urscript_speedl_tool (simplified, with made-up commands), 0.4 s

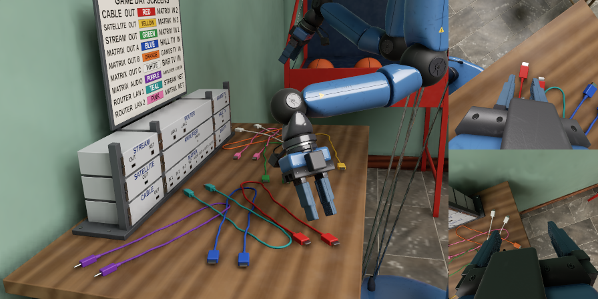R 229 193 1712, -51 82 27, 47 0 88, 94. L 168 394 808, 21 86 -45, -91 0 -42, 32. Base. Camera 446, -2 30 95, 100 6 0

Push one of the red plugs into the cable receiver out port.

right: speedl(in_tool([0.000, 0.000, 0.000, 0.00, 0.00, 0.00]), a=5)
right: rq_move(0)
left: speedl(in_tool([0.011, -0.002, 0.078, 0.00, 0.00, 0.00]), a=5)
left: rq_move(168)
set_base([0.000, 0.000, 0.000])
